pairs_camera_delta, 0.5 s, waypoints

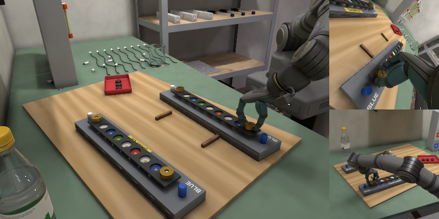R 216 38 643, 2 88 47, -66 -34 67, 21, tips 12 21 105, 18 54 106, 3 55 105. Base. Camera 411, -3 -88 -47

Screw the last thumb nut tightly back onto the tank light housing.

position x=+0 y=+0 z=-1 rotation rx=-0.5 ry=-21.7 rz=-11.9 grip=+6 thumb thumb_x=+0 thumb_y=-3 thumb_z=+0 index index_x=+0 index_y=+3 index_z=+0 middle middle_x=+0 middle_y=+4 middle_z=+0
